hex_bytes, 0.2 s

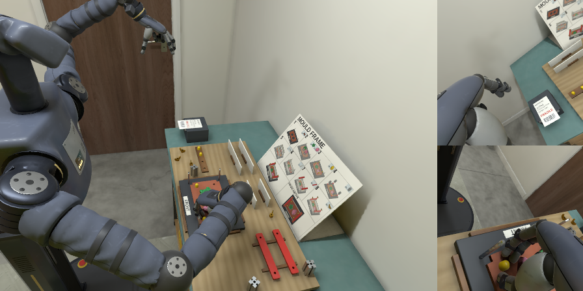R 9 794 600, -3 100 2, -80 -4 60, 21, tips 15 29 124, 24 65 125, 6 64 125, -10 41 57, -22 40 52. L -216 397 1099, 0 100 0, -97 0 -24, 96, tips 15 12 123, 24 -105 124, 6 -106 125, -10 -40 66, -21 -39 60. Base. Camera 847, 4 62 79, 100 -7 0

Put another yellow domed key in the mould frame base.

800800800800800800AED8007D87FE8007F18028007F17FF8028118237F380880F800800800800800800000800800800800800800800800800800800800800800800800800800
